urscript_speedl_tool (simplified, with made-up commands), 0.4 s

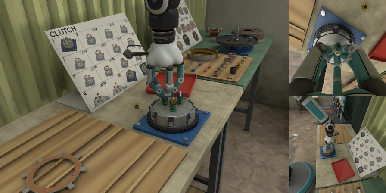R 41 300 611, 0 100 0, 84 0 54, 10, tips 0 -13 146, 12 -1 146, 6 11 146, -9 9 146, -12 -7 147. Camera 398, -3 45 89, 100 6 0

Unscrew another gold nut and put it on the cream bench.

speedl(in_tool([0.001, 0.001, -0.002, 0.00, 0.00, -1.82]), a=5)
rq_move(255)
set_thumb([0.000, 0.000, 0.000])
set_index([-0.005, -0.010, 0.001])
set_middle([0.007, -0.003, -0.001])
set_ring([0.003, 0.007, 0.006])
set_little([-0.004, 0.004, 0.004])
